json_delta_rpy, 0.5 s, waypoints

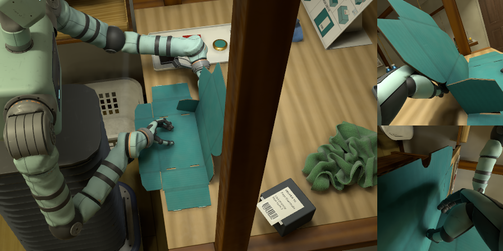R 387 -19 812, 77 0 -64, 6 100 7, 44, tips 10 12 104, 15 68 105, 3 70 105. L 519 67 849, -20 -57 -79, -50 76 -42, 0, tips 12 -47 102, 20 -39 101, 2 -45 106. Base. Camera 309 -953 2082, 9 60 -79, 99 -17 -1

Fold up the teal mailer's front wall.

{"right": {"position": {"x": 16.5, "y": -4.7, "z": 16.4}, "rotation": {"roll": 0.1, "pitch": 15.8, "yaw": -1.6}, "grip": 0.60, "thumb": {"thumb_x": 3.3, "thumb_y": -3.2, "thumb_z": 0.2}, "index": {"index_x": 2.9, "index_y": 1.9, "index_z": 0.4}, "middle": {"middle_x": 0.0, "middle_y": 0.2, "middle_z": 0.0}}, "left": {"position": {"x": -13.4, "y": 87.3, "z": -4.8}, "rotation": {"roll": 8.7, "pitch": -10.3, "yaw": -5.7}, "thumb": {"thumb_x": -3.1, "thumb_y": 7.2, "thumb_z": 1.9}, "index": {"index_x": 0.9, "index_y": -1.5, "index_z": -0.1}, "middle": {"middle_x": 0.0, "middle_y": 0.0, "middle_z": -1.0}}, "base": {"forward": -0.1, "left": 0.0, "turn_left": 0.0}}
